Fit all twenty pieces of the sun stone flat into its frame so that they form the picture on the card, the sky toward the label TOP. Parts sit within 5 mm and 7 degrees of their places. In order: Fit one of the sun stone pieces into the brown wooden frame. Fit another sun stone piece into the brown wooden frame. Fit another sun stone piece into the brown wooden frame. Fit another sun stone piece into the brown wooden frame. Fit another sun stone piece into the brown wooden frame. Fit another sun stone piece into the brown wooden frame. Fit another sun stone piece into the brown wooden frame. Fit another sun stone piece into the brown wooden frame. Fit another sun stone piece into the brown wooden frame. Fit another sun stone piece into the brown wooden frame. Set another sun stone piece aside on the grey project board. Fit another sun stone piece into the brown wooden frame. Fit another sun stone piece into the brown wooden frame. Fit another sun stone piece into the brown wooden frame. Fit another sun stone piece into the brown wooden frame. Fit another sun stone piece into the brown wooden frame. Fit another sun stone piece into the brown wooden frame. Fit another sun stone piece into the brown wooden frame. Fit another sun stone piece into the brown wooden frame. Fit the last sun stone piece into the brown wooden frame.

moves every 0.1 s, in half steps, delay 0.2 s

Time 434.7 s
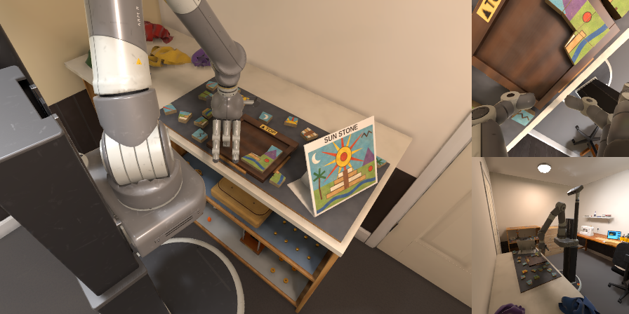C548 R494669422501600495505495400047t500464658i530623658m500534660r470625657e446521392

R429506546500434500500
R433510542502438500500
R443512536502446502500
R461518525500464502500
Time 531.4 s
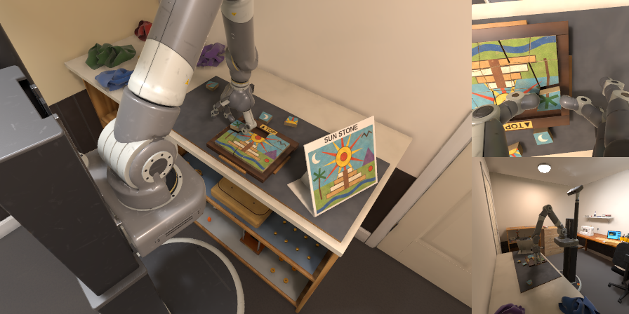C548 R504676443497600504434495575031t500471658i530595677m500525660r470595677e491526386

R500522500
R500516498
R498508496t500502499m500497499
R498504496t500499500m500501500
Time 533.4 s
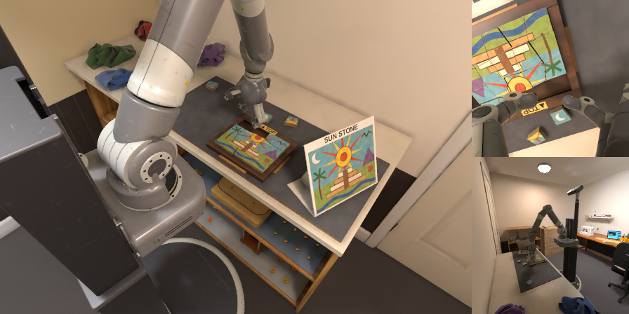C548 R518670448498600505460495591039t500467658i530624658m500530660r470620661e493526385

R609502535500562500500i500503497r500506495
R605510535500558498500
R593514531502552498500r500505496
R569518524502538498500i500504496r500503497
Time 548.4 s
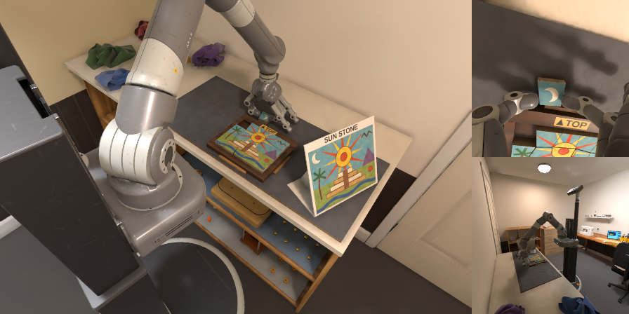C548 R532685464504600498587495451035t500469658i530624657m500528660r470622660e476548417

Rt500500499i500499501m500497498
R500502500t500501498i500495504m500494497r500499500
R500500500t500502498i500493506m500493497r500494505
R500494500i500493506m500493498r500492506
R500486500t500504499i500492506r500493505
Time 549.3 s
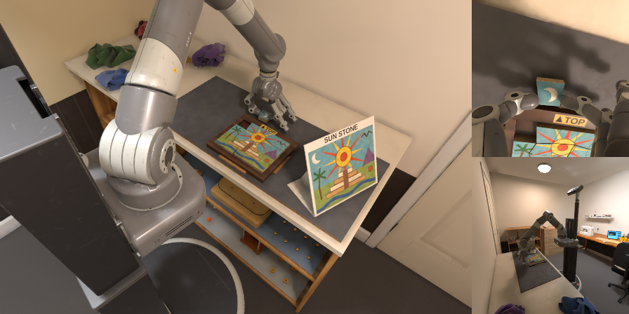C548 R532682464504600498587495451033t500470658i530614665m500526660r470607671e475546416

R486472490500428500500i500493504
R482486489500424500500i500492504
R482494489500422500500
R482496489498422500500i500494503
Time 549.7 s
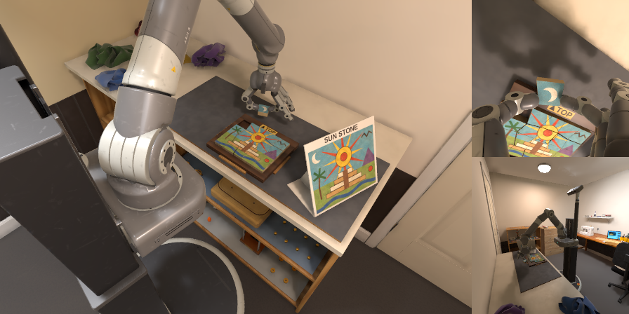C548 R529674463505600500599495486033t500470658i530605671m500526660r470607671e476538409

R484496490498424500500i500494503
R484496492500424502500
R482498487500424502500
R484498490500422500500
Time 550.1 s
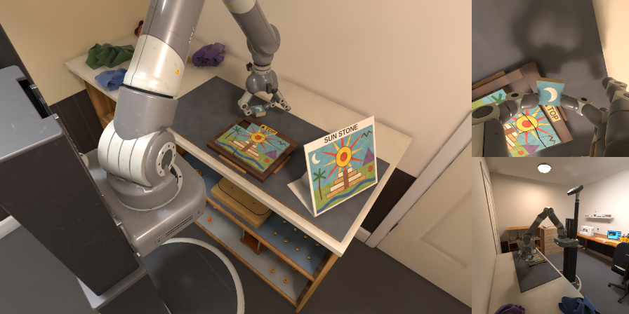C548 R526673461505600502589495546033t500470658i530598675m500526660r470606672e480534403

R482500489500422500500
R484500490500422500500
R484500490500424502500
R484500490500424502500
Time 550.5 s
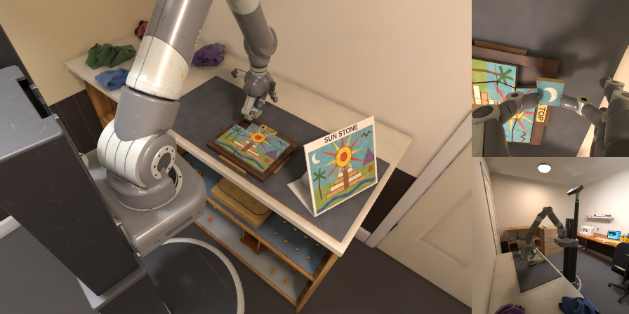C548 R521673458502600505539495592033t500470658i530595676m500526660r470606672e487531396

R484500490500422500500
R482502489500422500500
R482502491500424500500
R484504492498424500500
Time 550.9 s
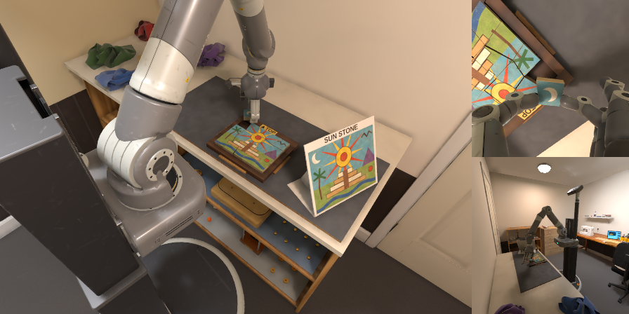C548 R518673456500600505487495599033t500470658i530595676m500526660r470606672e491530392

R486506490498430500500
R488510492500438502500
R490514494500456502500
R494514498500474500500
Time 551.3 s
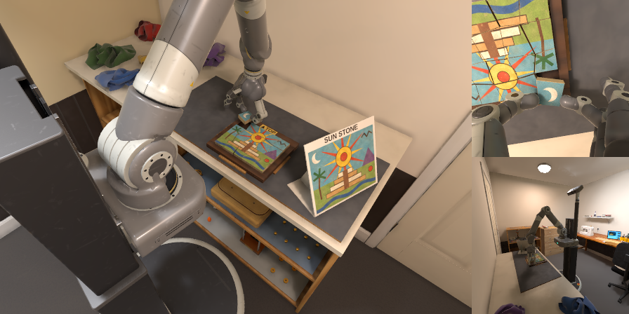C548 R514674454497600503434496575033t500470658i530595676m500526660r470606672e496531389

R496510500500488500500
hold
hold
hold
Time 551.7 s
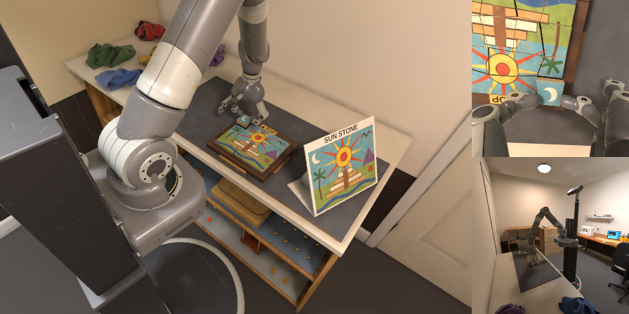C548 R512676454496600503418495557033t500470658i530595676m500526660r470606672e499533389

R502498502
R502502504
R502512504
R500522500
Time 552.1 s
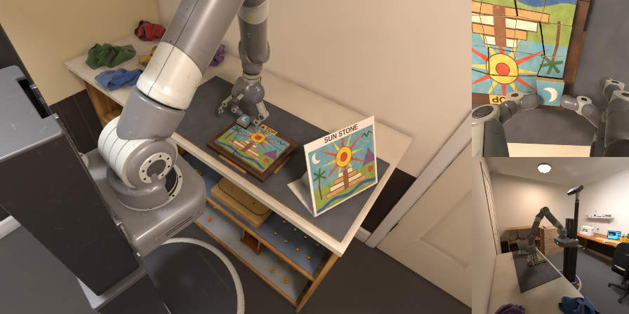C548 R513676454496600503418495558033t500470658i530595676m500526660r470606672e499533389

R500520498
R500512496t500503499m500495498r500502499
R500504498t500501499m500498499r500501500
R500502500502500500500t500499500m500501500
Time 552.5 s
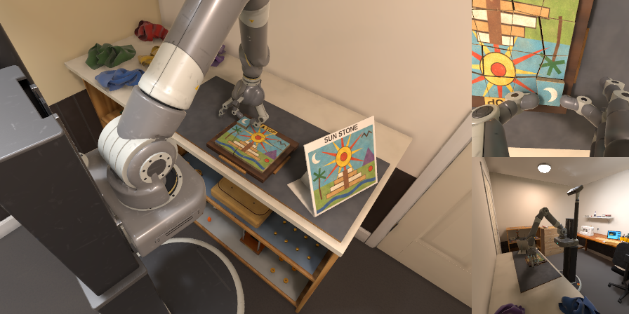C548 R513680454496600502418495558033t500470658i530595676m500526660r470606672e500535391

R500500500t500498500m500502500
Rt500497500m500503500
Rt500498500i500507497m500504500r500505497
Rt500499500i500517491m500502500r500508495
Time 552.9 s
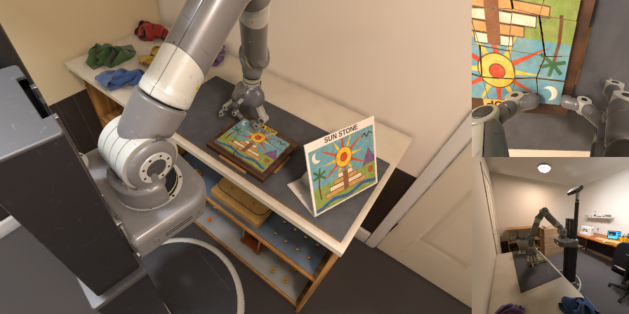C548 R513681454496600503418495558034t500469658i530595676m500527660r470606672e501535391

Ri500519489r500514490
Ri500515490r500509493
R500498500i500512491
R500492500i500511491r500505496
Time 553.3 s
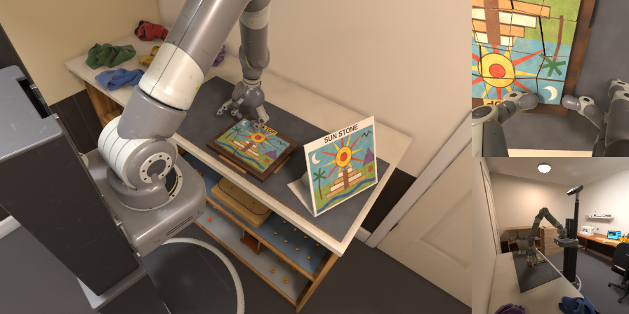C548 R513681454496600503418495558039t500467658i530609669m500530661r470612668e501535391

R500480498t500497500m500504499
R498448494t500496501m500505500r500505496
R496418490t500496501i500502498r500505496
R491402476r500505495
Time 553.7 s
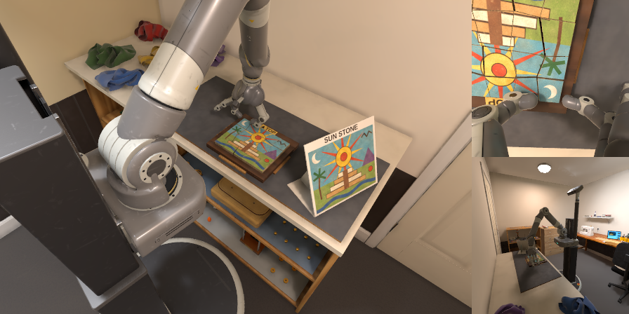C548 R513677454496600503418495558041t500466658i530623659m500531660r470618663e499531388

R483398460498500500500i500501499r500505495
R481398451r500505496
R479402449r500503497
R481410453r500505496
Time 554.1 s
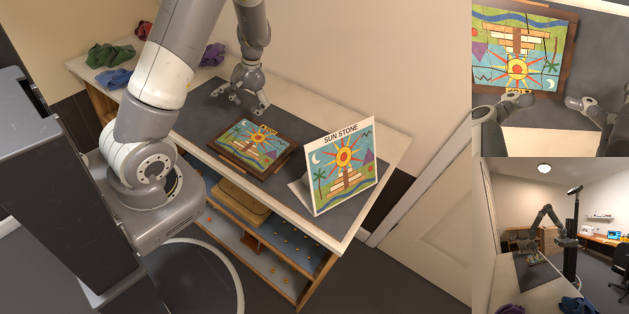C548 R511658449496600504418495557047t500464659i530624657m500534660r470620661e491522377

R483420460r500502498
R489442472
R493464482
R496484492
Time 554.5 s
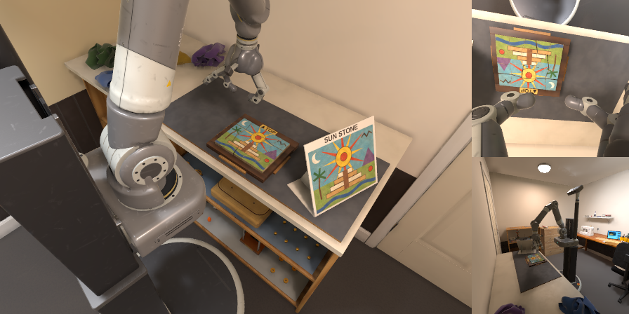C548 R507638438497600504418495557048t500463659i530624657m500534660r470624657e476512362

hold
hold
hold
hold
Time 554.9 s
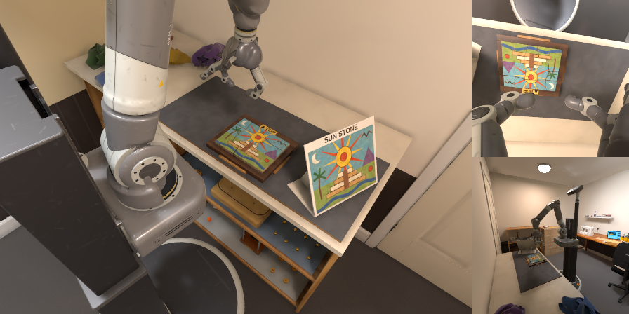C548 R505633436496600503418495557048t500463659i530624657m500534660r470625657e472510359

hold
hold
hold
hold
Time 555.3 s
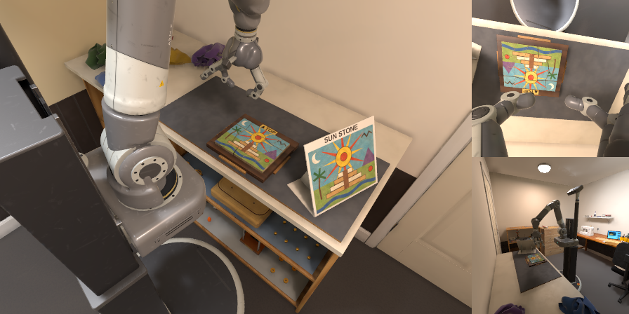C548 R505633436496600503418495558048t500463659i530624657m500534660r470625657e473510359

hold
hold
hold
hold
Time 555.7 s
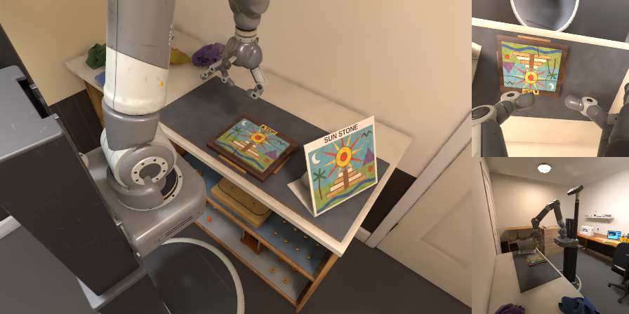C548 R505633436496600503418495558048t500463659i530624657m500534660r470625657e473510359

done
